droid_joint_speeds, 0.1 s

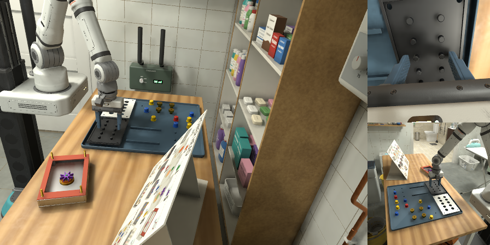R joints 40 26 122 0 32 50, 397 -281 41, 0 0 -100, -100 0 0, 68. Torso joints 485. Base. Camera 643 -1196 614, 4 86 -50, 99 1 10

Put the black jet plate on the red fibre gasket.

[0.00, 0.03, 0.01, 0.00, -0.04, 0.00, 0.39, 0.000, 0.000, 0.000, 0.00]
